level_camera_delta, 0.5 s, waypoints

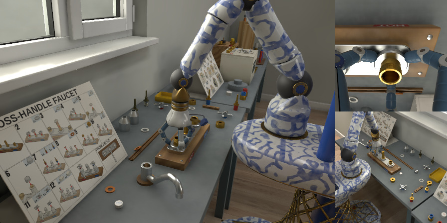R 60 508 902, 1 100 1, -79 1 -61, 49, tips 0 -33 135, 28 16 134, -28 16 134. Base. Camera 556, 2 38 92, 100 -5 0

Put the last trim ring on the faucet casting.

R499490500500499500504t500498502i502501502m498501502 B500500500
